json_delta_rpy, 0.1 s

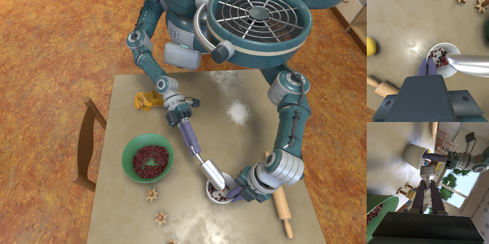R 397 301 711, 41 89 -21, -22 32 92, 14. L 411 461 638, 26 -13 -96, 0 -99 13, 4. Camera 580 422 1249, -37 -34 -86, -67 74 0

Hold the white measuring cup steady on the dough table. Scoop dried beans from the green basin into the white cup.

{"right": {"position": {"x": -1.6, "y": -0.9, "z": -0.5}, "rotation": {"roll": -0.3, "pitch": -2.9, "yaw": 0.7}, "grip": 0.00}, "left": {"grip": 0.00}}
